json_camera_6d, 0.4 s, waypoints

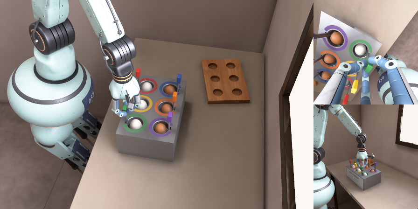R -98 17 1182, 3 66 75, -97 -16 19, 11, tips 0 -4 145, 15 7 146, -17 9 146. Base. Camera 1088, -1 -66 -75
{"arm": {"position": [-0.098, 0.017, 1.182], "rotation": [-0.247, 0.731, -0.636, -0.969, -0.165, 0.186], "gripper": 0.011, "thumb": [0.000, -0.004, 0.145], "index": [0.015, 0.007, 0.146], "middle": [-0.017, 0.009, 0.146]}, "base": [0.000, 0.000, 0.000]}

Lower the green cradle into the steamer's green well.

{"arm": {"position": [-0.098, 0.014, 1.180], "rotation": [-0.244, 0.732, -0.637, -0.969, -0.163, 0.185], "gripper": 0.027, "thumb": [0.000, -0.018, 0.145], "index": [0.026, 0.014, 0.146], "middle": [-0.028, 0.016, 0.146]}, "base": [0.000, 0.000, 0.000]}
